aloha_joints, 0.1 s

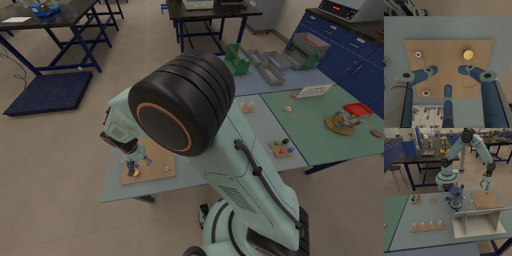R joints -52 33 102 -7 41 -3, 299 399 115, -1 0 -100, 50 86 -1, 46, tips 0 -31 147, 27 16 146, -27 15 146. Torso joints 304. Base. Camera 41 198 718, 56 -9 -82, -16 -99 0
[-0.912, 0.578, 1.789, -0.115, 0.723, -0.048, 0.32, 0.000, -0.031, 0.147, 0.027, 0.016, 0.146, -0.027, 0.015, 0.146, 0.304, 0.000, 0.000, 0.000]

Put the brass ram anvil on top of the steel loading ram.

[-0.970, 0.684, 1.706, -0.116, 0.697, 0.011, 0.32, 0.000, -0.032, 0.146, 0.027, 0.016, 0.146, -0.026, 0.015, 0.146, 0.304, 0.000, 0.000, 0.000]
